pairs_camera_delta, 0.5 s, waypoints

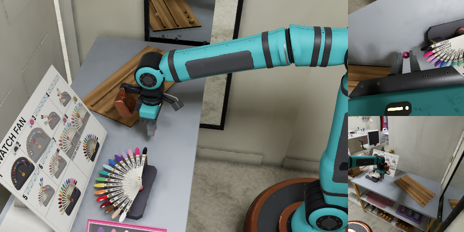R -68 41 1269, -3 74 67, -22 65 -73, 18. Camera 1729, 3 -75 -66

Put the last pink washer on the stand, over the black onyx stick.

position x=-26 y=+96 z=-109 rotation rx=-0.5 ry=-0.1 rz=+0.2 grip=-8
